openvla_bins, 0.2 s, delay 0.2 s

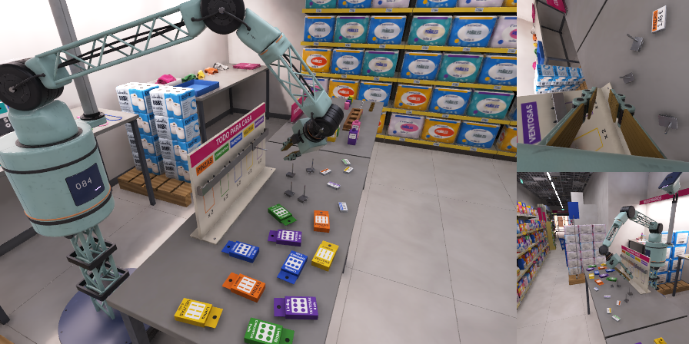R 130 -88 1310, -32 27 91, 30 94 -17, 32. Base. Camera 1574, -1 -87 -50

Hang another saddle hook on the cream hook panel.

153 122 144 127 133 77 46 128 128 128
